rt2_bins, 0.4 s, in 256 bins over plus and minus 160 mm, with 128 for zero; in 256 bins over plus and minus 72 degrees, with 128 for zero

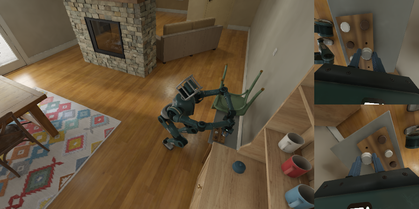R 547 61 699, 1 0 -100, -100 -3 -1, 33. L 501 193 699, -1 0 -100, 100 3 -1, 33. Base. Camera 660 -1119 2033, -50 52 -69, 72 69 0

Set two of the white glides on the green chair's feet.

0 128 128 139 128 128 128 204 128 128 139 128 128 128 205 128 128 128
